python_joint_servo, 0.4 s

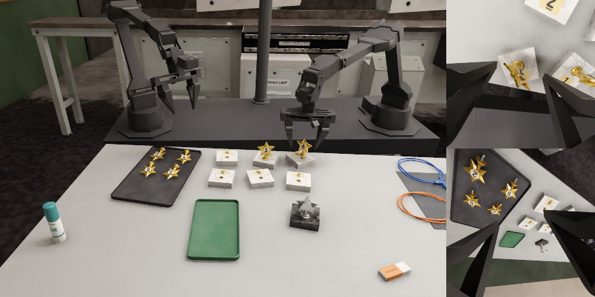R joints 36 -23 125 0 58 -1, 305 -291 162, 30 22 -93, -60 80 -1, 64. L joints 53 33 68 0 79 -133, 366 61 70, 1 -1 -100, -11 -99 1, 66. Camera 1206 -180 526, -87 0 -49, 1 100 0
right.servo_j([0.630, -0.410, 2.174, 0.000, 1.005, -0.018])
right.gripper.move(0.064)
left.servo_j([0.931, 0.576, 1.181, -0.005, 1.371, -2.317])
left.gripper.move(0.066)

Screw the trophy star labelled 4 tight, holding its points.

left.servo_j([0.931, 0.576, 1.177, -0.006, 1.371, -1.535])
